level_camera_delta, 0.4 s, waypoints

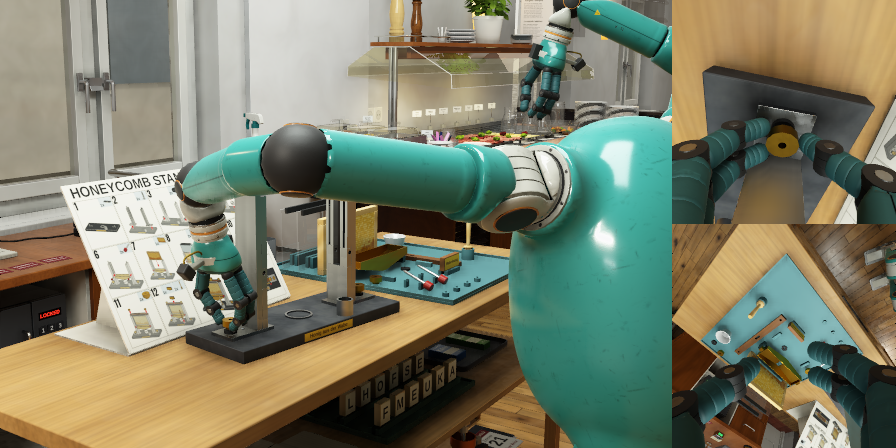R 421 114 1881, -29 95 10, 27 18 -95, 38, tips 0 -28 145, 12 27 147, -12 27 147. L -177 426 1370, 15 97 17, -82 3 57, 23, tips 0 21 145, 12 -19 146, -12 -20 146. Base. Camera 480, 0 19 98, 100 0 0

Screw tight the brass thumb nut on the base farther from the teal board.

R500500500500500500501t500500500i500500500m500500500 L500501500495468494480t500488496i500509497m500510497 B500500500
